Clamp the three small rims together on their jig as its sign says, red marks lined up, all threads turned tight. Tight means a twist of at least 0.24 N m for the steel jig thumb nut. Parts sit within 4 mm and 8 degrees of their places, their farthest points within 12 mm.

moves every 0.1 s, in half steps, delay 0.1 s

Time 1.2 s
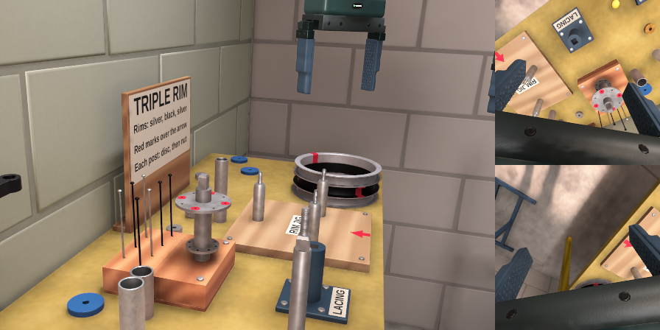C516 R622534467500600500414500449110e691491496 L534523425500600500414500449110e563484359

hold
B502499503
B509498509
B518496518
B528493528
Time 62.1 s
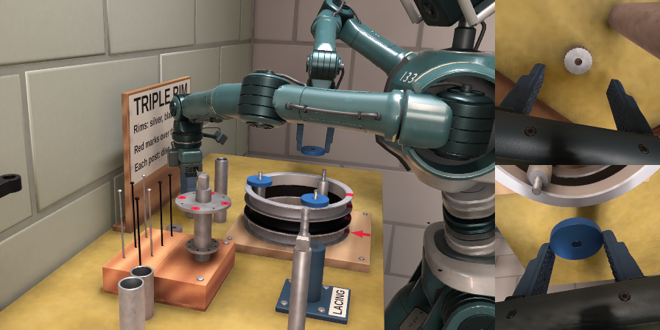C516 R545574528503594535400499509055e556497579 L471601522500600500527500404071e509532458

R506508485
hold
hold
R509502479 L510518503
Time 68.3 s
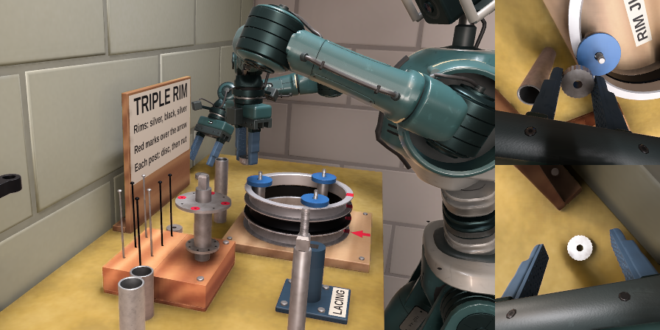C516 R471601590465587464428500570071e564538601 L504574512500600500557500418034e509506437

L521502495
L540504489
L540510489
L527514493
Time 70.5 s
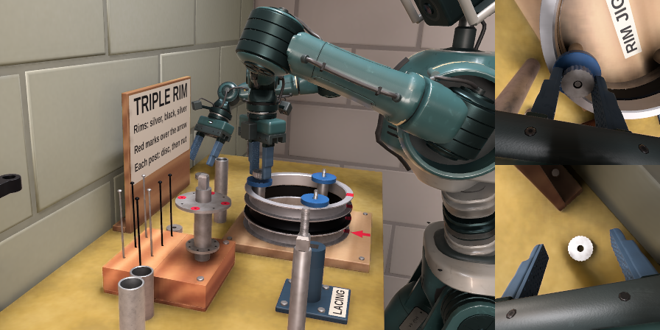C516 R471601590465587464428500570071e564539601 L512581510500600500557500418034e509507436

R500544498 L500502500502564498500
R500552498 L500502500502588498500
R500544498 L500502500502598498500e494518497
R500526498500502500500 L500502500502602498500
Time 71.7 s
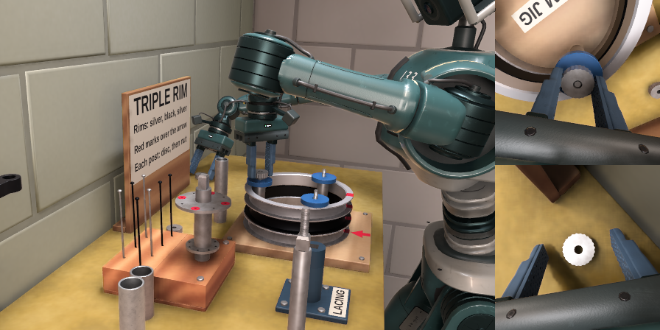C516 R471611589465587465429500570071e563544600 L512582510499600499411499454034e506516435

hold
R500500500500500500460 L500502500502498498514
R500500500500500500460
R500500500500500500460 L500500500
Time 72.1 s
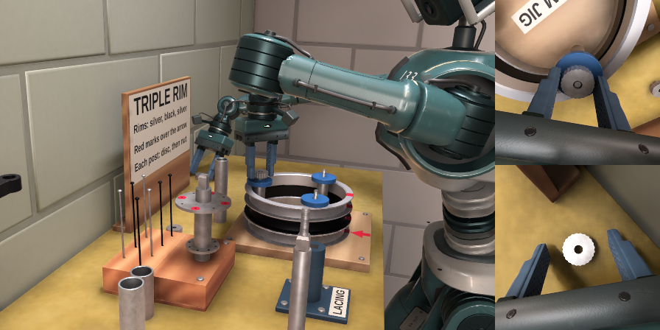C516 R471611589465587465429500570061e563544600 L512582510500600500411500454043e506516435

R500500500500500500460
R500500500500500500460 L500498500500500500500
R500500500500500500461
L500500500
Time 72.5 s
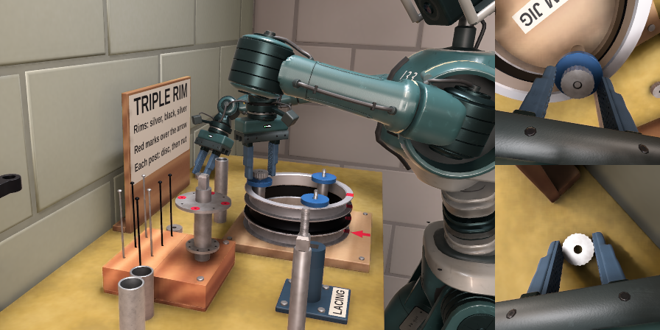C516 R471611589465587465429500570034e563544600 L512582510500600500411500454048e506516435

hold
L500500500500494500500
L500500500500468500500
L500500500498438502500e504486502
L500500500498414502500
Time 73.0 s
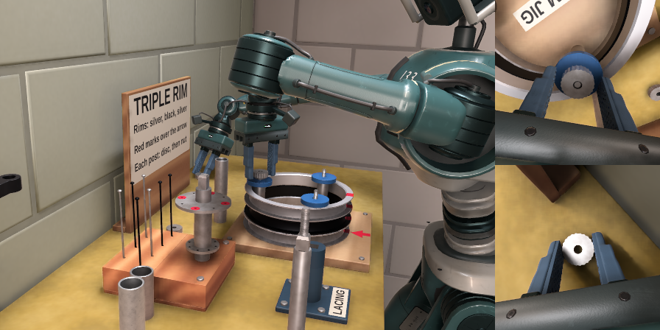C516 R471611589465587465429500570034e563544600 L512582510500600500416500446048e506516435

L500500500498402502500
L500500500498396502500
L500500500498394502500e507478505
L500500500498394502500
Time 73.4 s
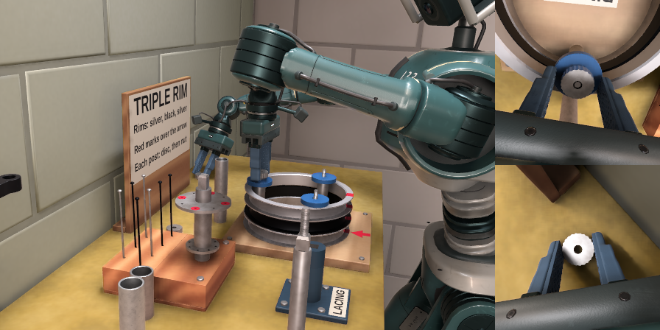C516 R471611589465587465429500570034e563544600 L512582510500600500468500405048e507513435

R500496500 L500498500498396502500
R502472498500498500500e503480506 L500500502498396502500
R511446493500496500500e516460516 L500500502498396502500
R537436480500492500500 L502500500498396502500
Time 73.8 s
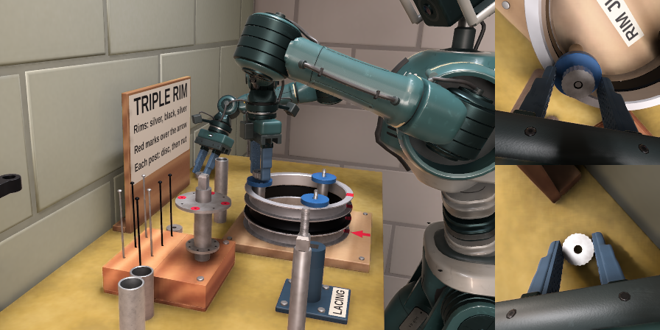C516 R471607589465587464428500570034e564540602 L512582510500600500552500414048e509507437

R563444467500486500500 L502498500498394504500
R578458457500482500500 L502500500498394504500
R585468452500480500500 L500500500500396502500e513474506
R589476449498480500500 L500500500500396502500
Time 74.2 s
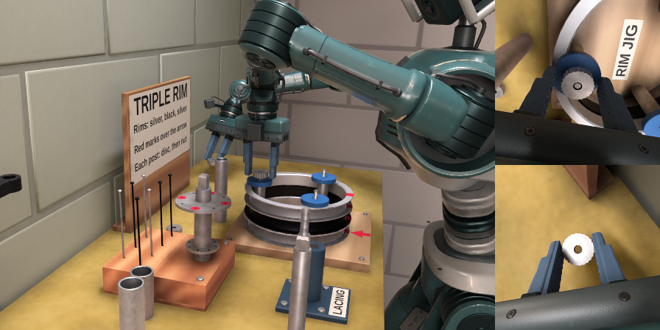C516 R485596582468587461422499562034e578533611 L512582510500600500597500474048e511502438

R589480447498478498500 L500498500498396502500
R586478444500474498500 L500498500498394502500
R580476439500468500500e539484513 L500500500498394502500
R575472433500464500500 L500500500498396502500
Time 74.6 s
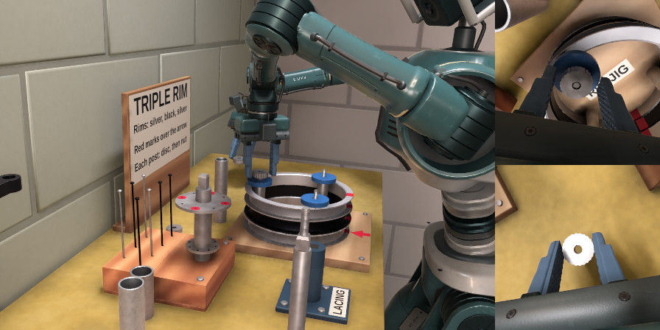C516 R503592570476587457412499548034e589531615 L512582510500600500587500549048e514497440

R569468430498460500500 L500500500498396502500e518470514
R554468436498460498500 L500500502498396502500
R539470446500464498500 L500498502498398502500
R520482466500478500500 L500498500500406500500
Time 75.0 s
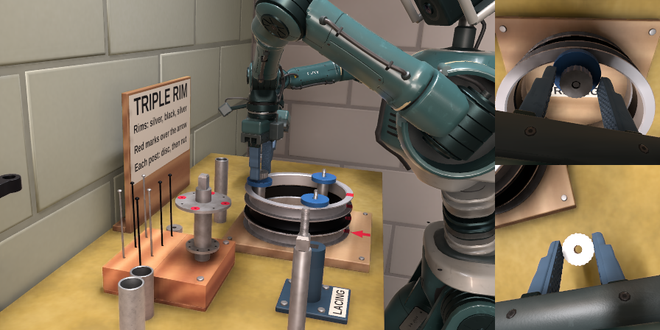C516 R515586558487587452403500525034e591529616 L512582510500600500539500592048e517493443

L500500500500420500500
L500500500498452500500
hold
L500500500500498500500
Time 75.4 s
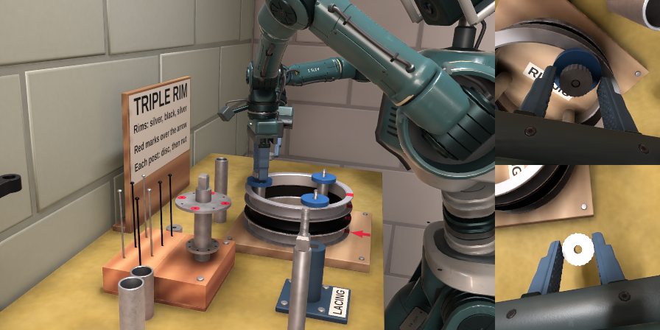C516 R518584554492587451401500516034e590528615 L512582510500600500483500599048e520489445

hold
hold
L500500500500500500460
L500500500500500500460
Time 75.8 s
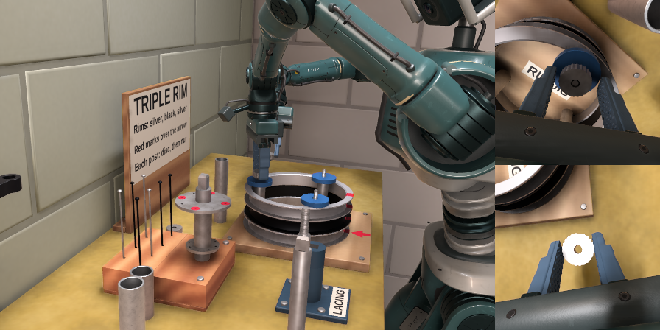C516 R518584554492587451401500516034e589528615 L512582510500600500483500599048e520489445

L500500500500500500460
hold
L500500504500506500500
L500500504502534500500
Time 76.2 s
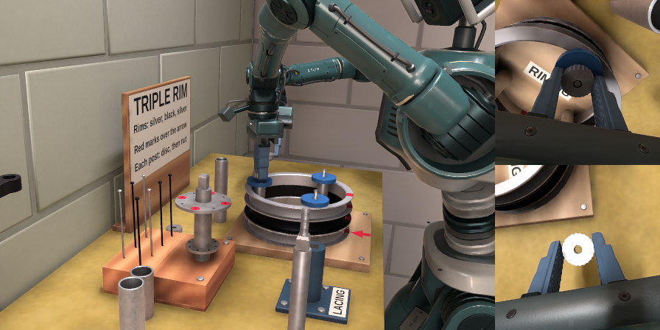C516 R518584554492587451401500516034e589528615 L512582509500600500483500599033e520489445

L500500504502566500500e489514491
L500500504502592500500
L500500504504606499500
L500500504504612497500
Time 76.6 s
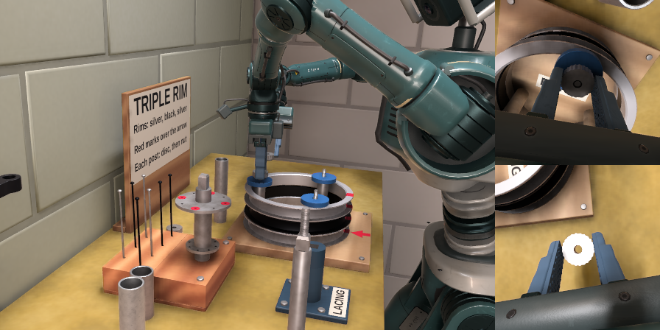C516 R518584554492587451401500516034e590528615 L512582509500600499524501597033e518492443

L500502504504612497500e480530483
R500500500 L500502504504612497500
L500502504504612497500
L500502504504612497500
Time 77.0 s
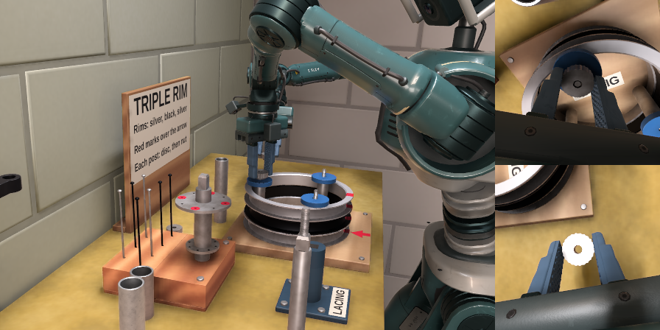C516 R518584554492587451401500516034e589528615 L512582509499600499591501542033e513499439

L500502502504612497500e487526488
L500502502502612496500
L500504502503612494500
L500504502503612494500
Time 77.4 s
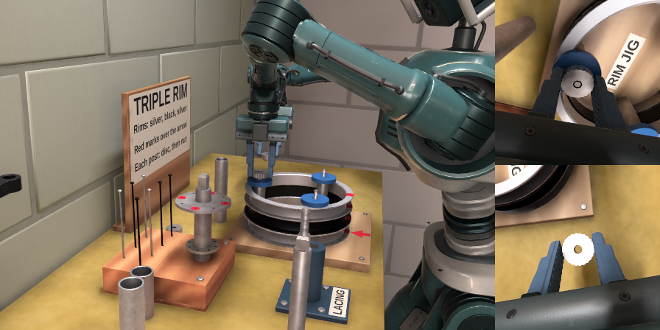C516 R518584554492587451401500516034e589529615 L512582510498600500593501463033e510504437

L500504502501612494500e491524495
L500504502500612496500
L500504502500612496500
L500504500500614496500
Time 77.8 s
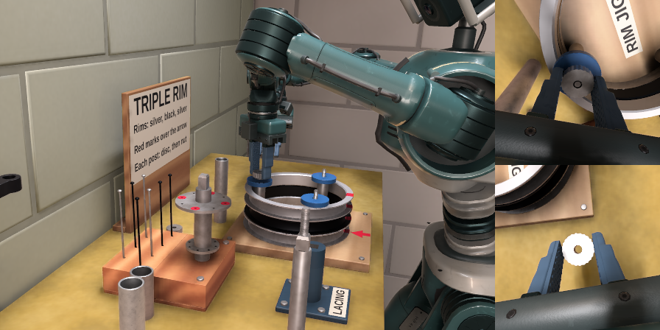C516 R518584554492587451401500516034e589529615 L512581510499600500538501408033e508509436

L500504500502614496500e492522497
L500504500502612496500
L500504500502610498500
L500504500502600498500e496516500
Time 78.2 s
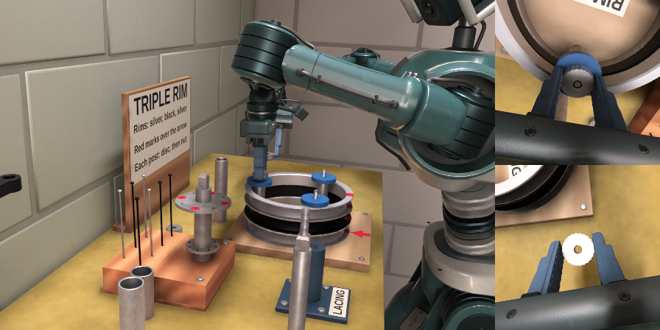C516 R518584554492587451401500516034e589528615 L512581510500600500468500405033e507512435

L500504500502586496500
L500504500502552498500
L500504500500520498500
hold
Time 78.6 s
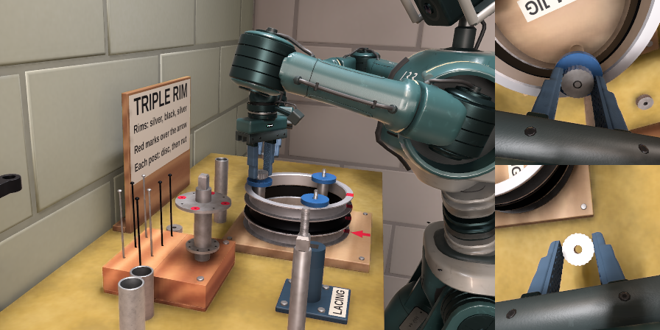C516 R518584554492587451401500516034e589528615 L512581510499600500421499439033e507515435

hold
L500504500500500498515
hold
hold
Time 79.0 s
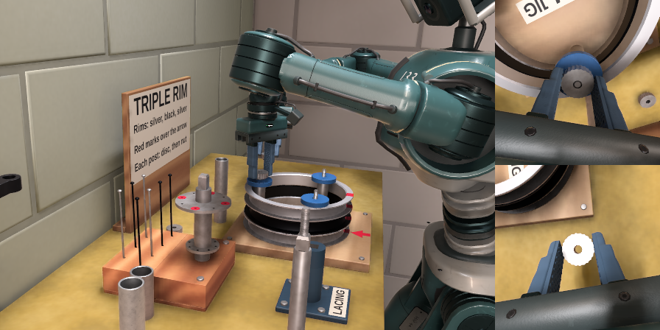C516 R518584554492587451401500516034e589528615 L512582510500600500421500439042e507515435

hold
L500500500500496500500
L500500500500470500500
L500500500500440502500
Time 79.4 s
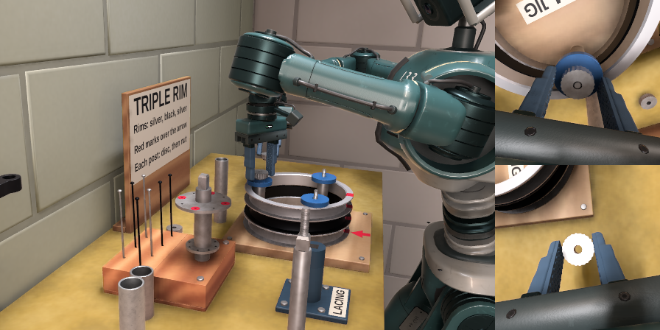C516 R518584554492587451401500516034e589528615 L512582510500600500421500438048e507515435

L500500500498416502500e504484500
L500500500498404502500
L500498502498398502500
L502500500498398502500
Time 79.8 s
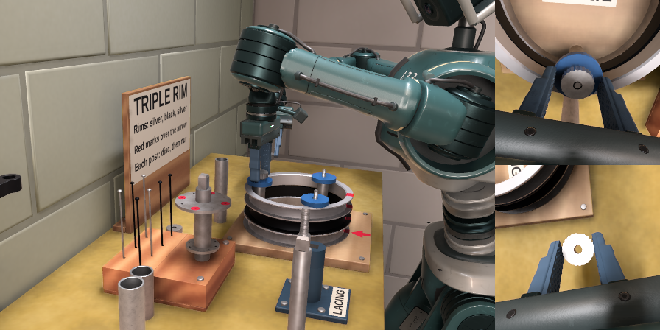C516 R518584554492587451401500516034e589528615 L512582510500600500474500403048e507512435

L500500500498398502500e507478505
L500500500498398502500
L500498502498398502500
L500498500498398502500
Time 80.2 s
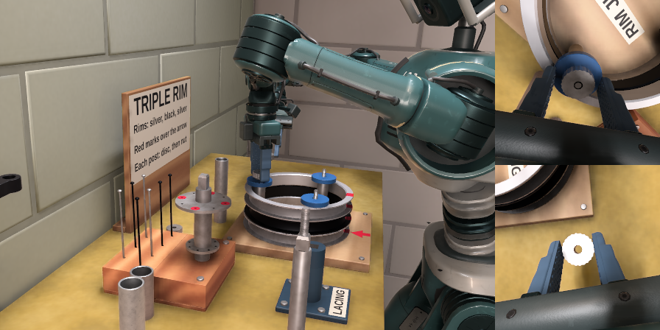C516 R518584554492587451401500516034e589529615 L512582510500600500547500412048e509508436

L500500500498398504500
L500500500498398504500e509476507
L502500500500398502500
L500500500500398502500
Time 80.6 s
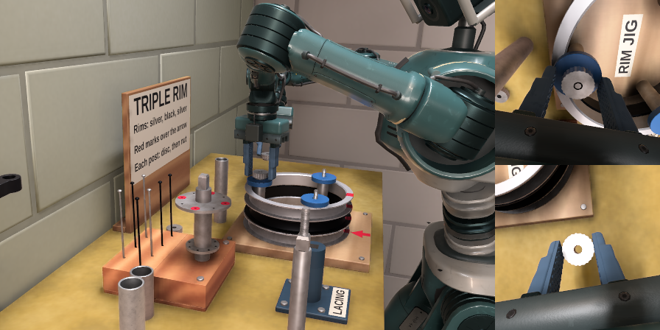C516 R518584554492587451401500516034e589528615 L512582510500600500591500458048e510505437

L500500500498398502500e513474510
L500498502498398502500
L500498502498398502500
L500500500498398502500
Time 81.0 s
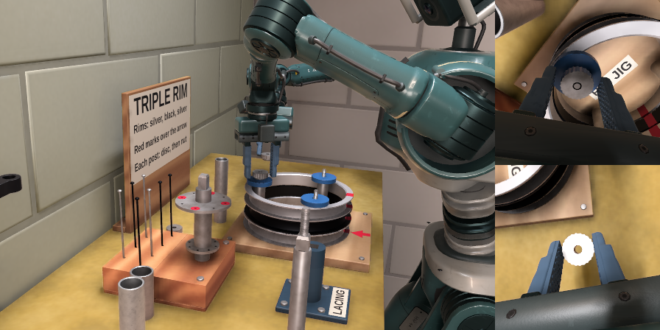C516 R518584554492587451401500516034e589528615 L512582510500600500595500531048e513500439

L500500500498398502500
L500500500498398502500e518470514
L500498500498398502500
L500498500500400502500
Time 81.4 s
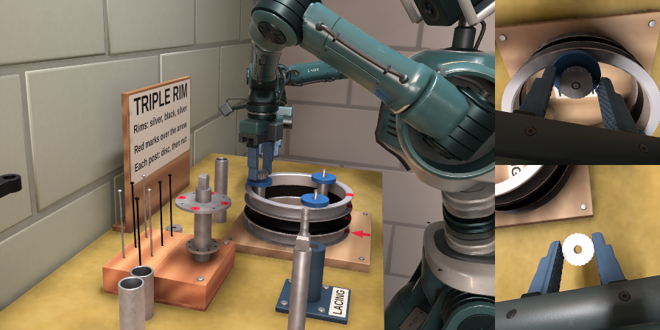C516 R518584554492587451401500516034e589528615 L512582510500600500540501592048e517493443

L502500500500408500500
L502500502498422500500
L500500502498454500500
hold
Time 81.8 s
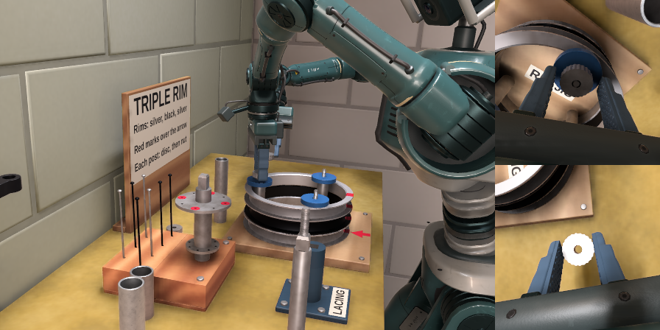C516 R518584554492587451401500516034e589528615 L512582510500600500480500598048e520489445

L500500498500498500500
hold
hold
L500500500500500500460
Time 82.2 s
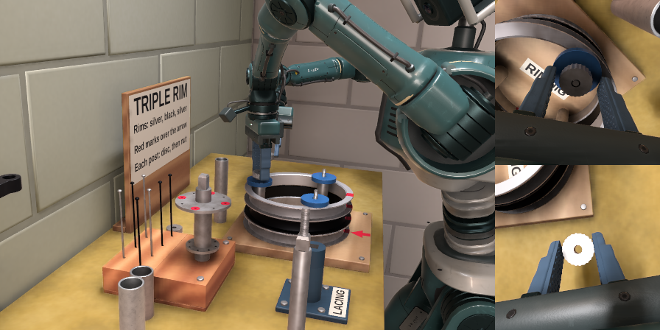C516 R518584554492587451401500516034e589528615 L512582510500600500477500597048e520489445

L500500500500500500460
L500500500500500500460
L500500500500500500462
hold
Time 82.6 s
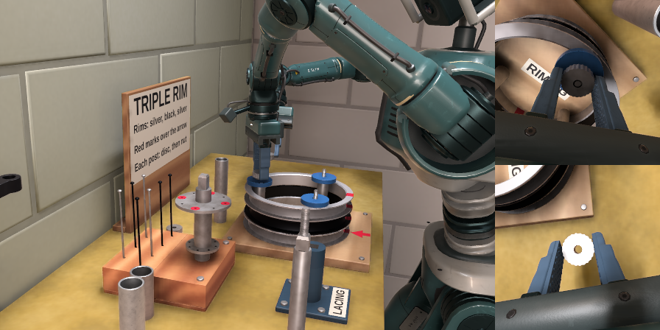C516 R518584554492587451401500516034e589528615 L512582509500600500477500597033e520489445

hold
L498498504500506500500
L498500504502532500500
L498500504502562500500
L498500504502586500500e485520488
